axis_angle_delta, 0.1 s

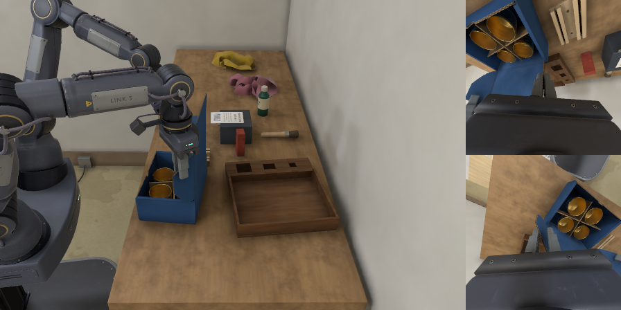R 498 -197 199, 1 0 -100, -38 92 -1, 17. L 530 54 169, 45 -38 -81, 64 77 0, 3. Base. Camera 483 -943 772, 15 80 -58, 99 -17 2

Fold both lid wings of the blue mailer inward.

right position: -0.2 1.2 -0.1; rotation: 0.01 0.00 -1.00 9.1; gripper: 1.6
left position: -0.6 -1.1 -0.1; rotation: -0.01 -0.02 1.00 9.1; gripper: 0.6
base: 0.0 0.0 0.0
